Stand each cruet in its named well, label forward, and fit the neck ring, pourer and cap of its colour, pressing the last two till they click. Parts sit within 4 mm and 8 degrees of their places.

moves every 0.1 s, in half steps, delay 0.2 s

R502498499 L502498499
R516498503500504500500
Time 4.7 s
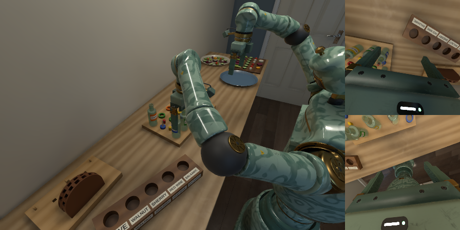C538 R570580438500600500563500577110e637547455 L507603376500600500437501422110e521570308

R537500509500510500500
R565500516500516500500
R590498522500522500500
R606498527500528500500
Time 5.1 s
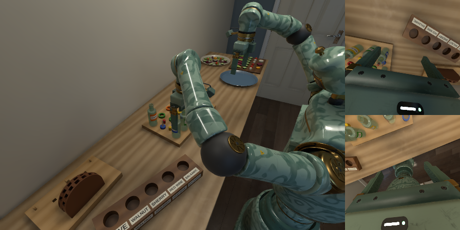C538 R575580439500600500567500574110e641547457 L507603376501600500437501422110e521570308

R611498528499528498500
R611498528499528498500
R611498528499530498500
R611500528499530498500
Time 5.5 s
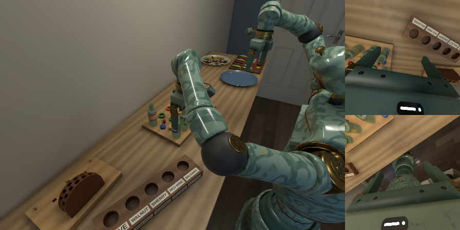C538 R597580445500600500580500560110e660549466 L507603376501600500437501422110e521570308

R611500528499528498500e593540519
R604498526499526498500
R594498523499524498500 L500500500
R573498517499520498500
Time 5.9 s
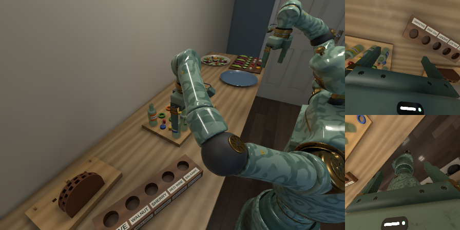C538 R623580452499600500592501539110e686558471 L507603376501600500437501422110e521570308

R550498511499514498500
R527498506
hold
R502500499
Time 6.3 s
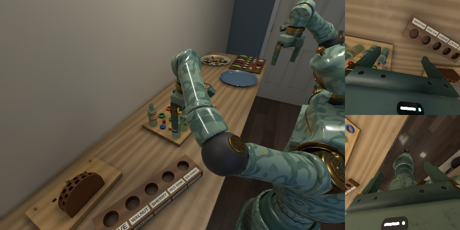C538 R634580455499600500596501529110e695562470 L507603376501600500437501422110e521570308

hold
hold
R500500500500502500500
R502498499 L502498499
R504488499e500494500 L501488497e508482497
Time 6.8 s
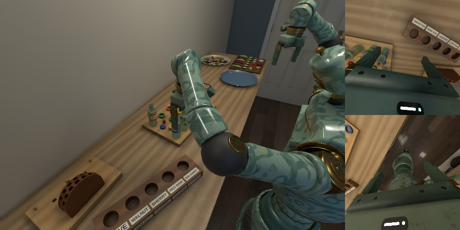C538 R635580455500600500596500529110e695562471 L507603376501600500437501422110e521570308

R504474499e503476497 L503474497e513462496
R503462497e507456489 L505458496e518446496
R505452496503500501500e509446484 L503448497501500502500e520440497
R504446499e509444482 L502446499e519440500
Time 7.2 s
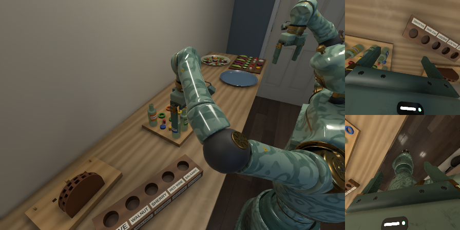C538 R635577455500600500596500528110e695560470 L507600376501600500437501422110e522566308

R500448500e507444483 L500448500e517444501
R500458500e505452490 L500458500e513452500
R500460500e506454492 L499460498e511454501
R500456500e505452490 L500456500e511452502
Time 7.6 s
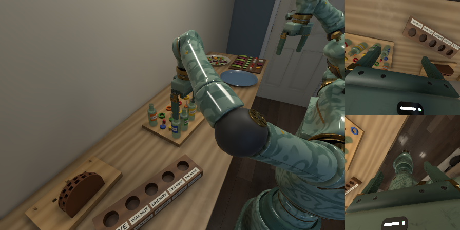C538 R636566454500600500596500528110e697548466 L508589376500600501437500422110e526553308

R500458500e504454492 L502458499e510456503
R500458500e502454493 L500460500e510456503
R500460500e502454493 L498460501e510456503
R498462501e502456493 L500462500500500500500e510456503
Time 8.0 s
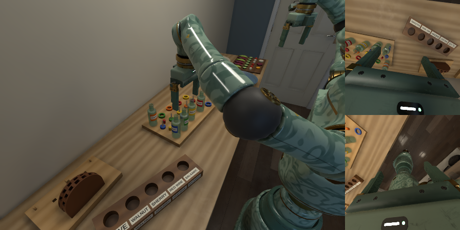C538 R635556455499600500596500528110e698535464 L508579376500600500437500422110e529541309

R499468503500500500500e503460497 L500470500e505462503
R501480502e503472501 L498482501e503474501
R500494500
L500500500499500498500
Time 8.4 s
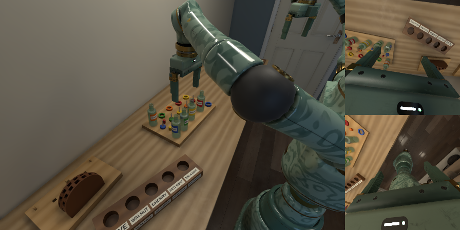C538 R635549455500600500596500528110e699528463 L507572376500600500437500422110e531534309

hold
hold
R502498499
B501499500
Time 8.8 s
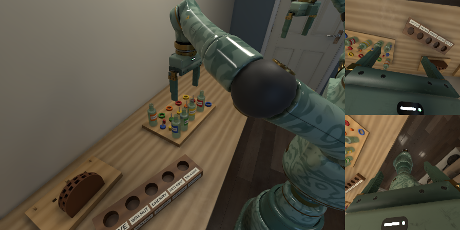C538 R635549455500600500596500528110e699527464 L507572376501600500437501422110e531533309

B504496501
B508492502
B513487503
B517483504
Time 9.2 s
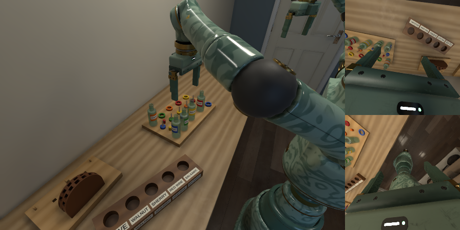C538 R635549456500600501596500528110e699527465 L507571376501600500437501422110e530533310

B521479505
B524477506
B526475506
B527474506
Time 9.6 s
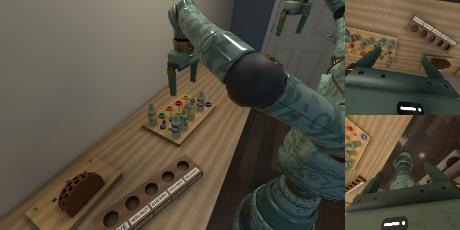C538 R633549465500600500596500529110e696527475 L506571385501600500438501421110e530533318

B527473507
B527473507
B526474506
B524477505
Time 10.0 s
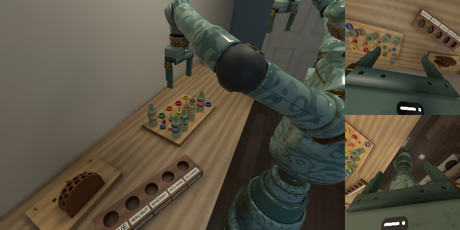C538 R628549483500600500595500532110e691527496 L503571400501600500440501420110e528533336

B521480505
B517483504
B513486503
B509491502
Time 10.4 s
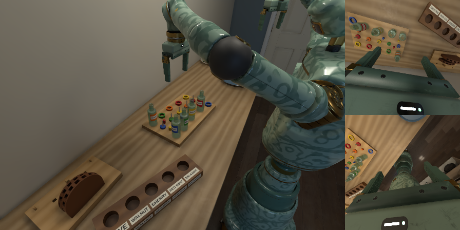C538 R624549496500600500594500533110e688527507 L500571410501600500441501419110e527533344

hold
hold
hold
hold
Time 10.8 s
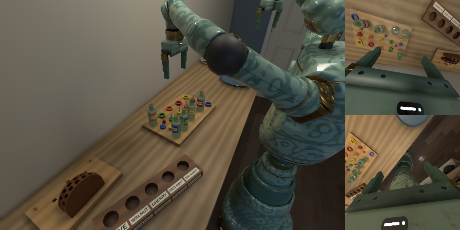C538 R623549502500600500594500534110e686527513 L500571416501600500442500419110e527533349

hold
hold
hold
hold
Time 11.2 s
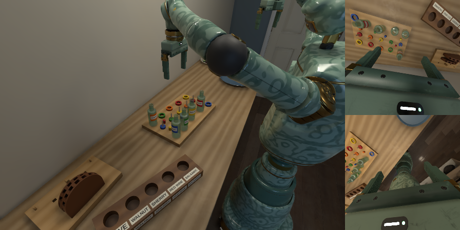C538 R623549501500600500594500534110e686527513 L500571415501600500442501419110e527533349

hold
L502500501
L504504505502500499500
L504510507506502498500
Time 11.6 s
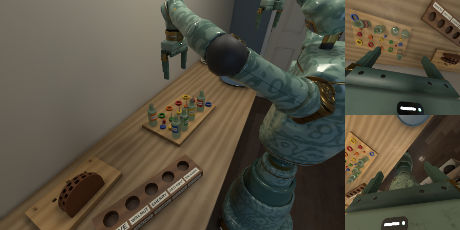C538 R623549501500600500594500534110e686527513 L500571415501600500442501419110e527533349

L503512512508502500500
L505514517510502499500e496510493
L508518521512502499500e496508493
L507522525515502500500e495512489
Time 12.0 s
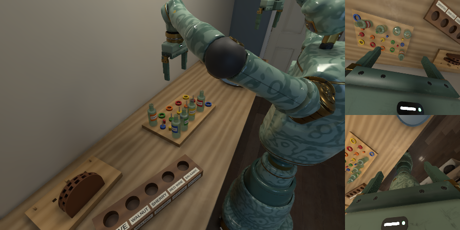C538 R623549501500600500594500534110e686527513 L500573416501600504441504419110e526534349

L504522530518504503500e493516490
L501520535521504507500e493514491
L497518542521504509500e494514493
L491514550524504512500e495512497
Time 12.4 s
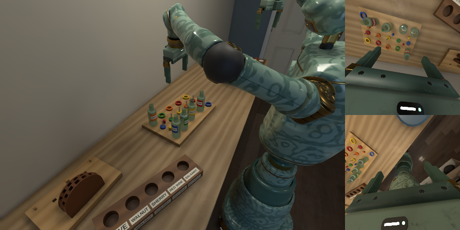C538 R623549501500600500594500534110e686527513 L501578422501599514439512421110e525537347

L486510556528506517500e495512497
L481506559529508523500e495512497
L479498566530510527500e496508501
L479490572533514530500e495510504
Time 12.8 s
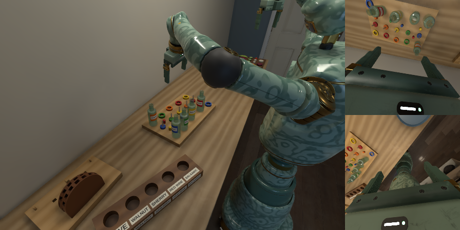C538 R623549501500600500594500534110e686527513 L500581433493595531435519427110e524539346

L484482575536518533500e494512502
L491474579541522536500e494514502
L500462581542528538500e496510501
L514454581542532540500e497508503
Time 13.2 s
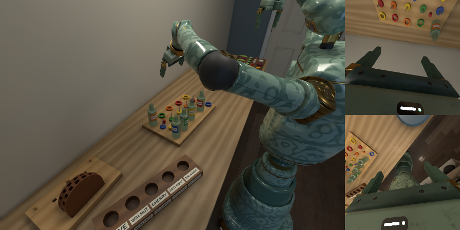C538 R623549501500600500594500534110e686527513 L496580448479582554424521439110e523541347

L529446581543538544500e495512505
L545440579544542548500e495512512
L560436575544546554500e496508516
L582434573543554559500e498502523
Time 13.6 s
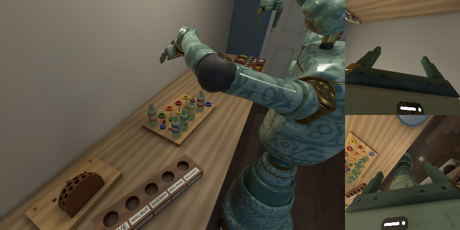C538 R623549501500600500594500534110e686527513 L498571465475553581407511464110e522543349

L605440564540560563500e500498531
L618450550538562568500
L622462537532562572500
L619476523530560577500e501502535
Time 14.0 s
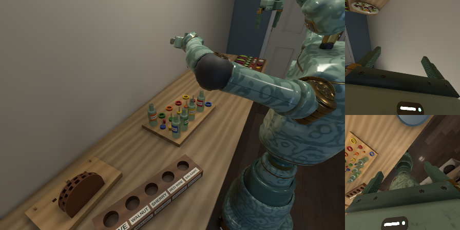C538 R623549501500600500594500534110e686527513 L515558480496518598403476500110e522544354

L612488515529558581500
L601506505527554582500
L595520498527554582500e502508539
L589538492524554580500e502510539
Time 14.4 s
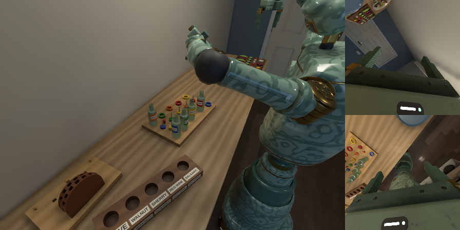C538 R623549501500600500594500534110e686527513 L543553486538505592445421527110e522543363

L577552485520554578500e504508538
L563564478515554575500e506506538
L549576474512552573500e508502537
L534580474509550570500e508504537
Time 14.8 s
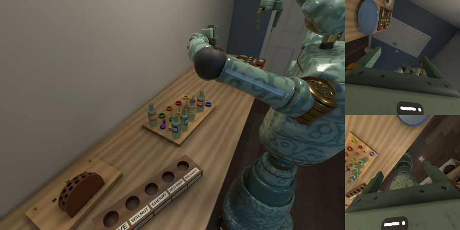C538 R623549501500600500594500534110e686527513 L559560484563518576501402522110e523545369

L517582472506550567500e509504533
L503582472501548564500e510506535
L491578474498544561500e509508533
L478572475497540557500e511502532
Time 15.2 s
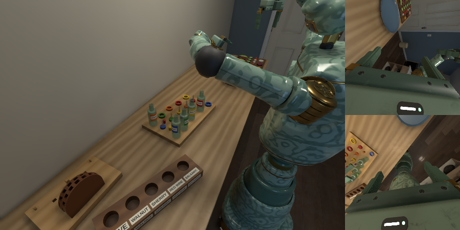C538 R623549501500600500594500534110e686527513 L566577478571548552555417503110e525546377

L468566476494538554500e512500528
L461556478492534552500e510506528
L457550481491532548500e510508528
L456542485491528544500e511502526
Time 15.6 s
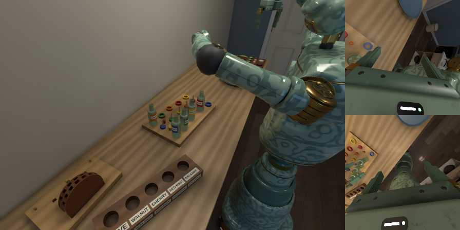C538 R623549501500600500594500534110e686527513 L562593472557576531582446482110e527547383

L455536488490524540500e510504520
L457528487489520536500e508508521
L459520488489518534500e509504518
L462514492490514530500e509504516
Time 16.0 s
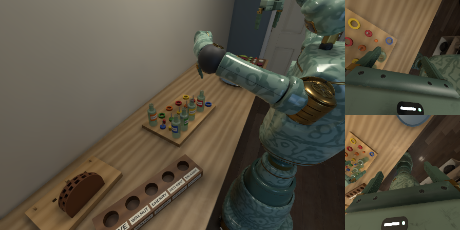C538 R623549501500600500594500534110e686527513 L552603469534593515590473465110e528548388

L465510495490512525500e508504514
L469506494492510523500e508500512
L476506494493508519500e508498512
L480504495494506516500e505502511
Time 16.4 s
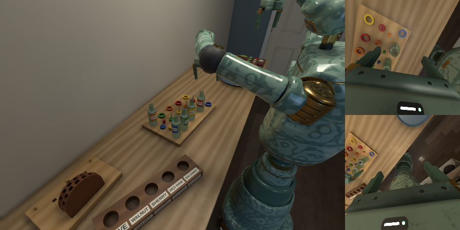C538 R623549501500600500594500534110e686527513 L544606467514599506589490456110e530550392

L484500496495504512500e504502507
L489500497498504509500e501502502
L494500500499502504500e501502504
L498500499
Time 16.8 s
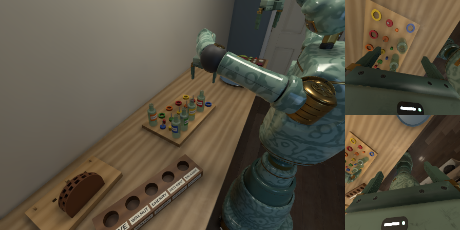C538 R623549501500600500594500534110e686527513 L539607467502600500588499452110e531550394

hold
hold
L501516496500500500460
L501534489500500500460
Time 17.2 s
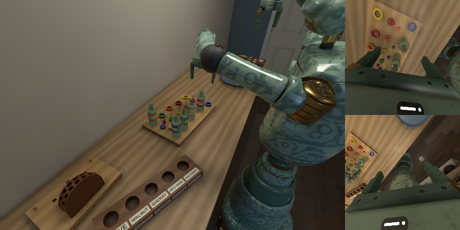C538 R623549501500600500594500534110e686527513 L538607466500600500587500451110e531550394

L501558481500500500460
L502576477500500500470
L503576482
L502564491500500500497
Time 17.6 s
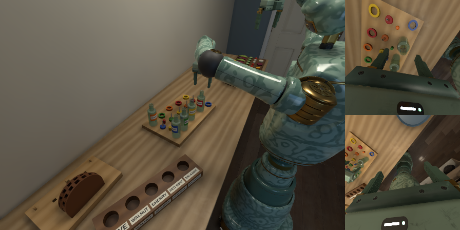C538 R623549501500600500594500534110e686527513 L538619463500600500587500451050e528556391

L501546498
L500526500500500500496
L500512500
L501506498
